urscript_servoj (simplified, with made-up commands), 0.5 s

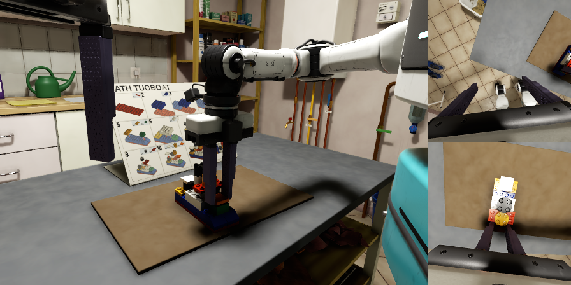R joints 80 59 -86 121 -97 89 -83, 384 -242 69, 0 0 -100, -58 -82 0, 31. L joints 113 29 -95 100 -70 92 -110, 429 99 235, 0 0 -100, 0 -100 0, 128. Torso joints 342. Base. Camera 236 251 318, 30 -92 -26, -95 -32 3
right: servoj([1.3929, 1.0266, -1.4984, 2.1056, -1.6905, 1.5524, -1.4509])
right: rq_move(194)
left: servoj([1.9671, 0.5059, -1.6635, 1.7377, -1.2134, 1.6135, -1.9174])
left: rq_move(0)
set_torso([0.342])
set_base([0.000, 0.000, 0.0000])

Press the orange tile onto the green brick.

right: servoj([1.3663, 1.0235, -1.5123, 2.0975, -1.7229, 1.5263, -1.4518])
right: rq_move(255)
left: servoj([1.9653, 0.5015, -1.6645, 1.7300, -1.2136, 1.6145, -1.9208])
set_base([0.000, 0.000, -0.0003])
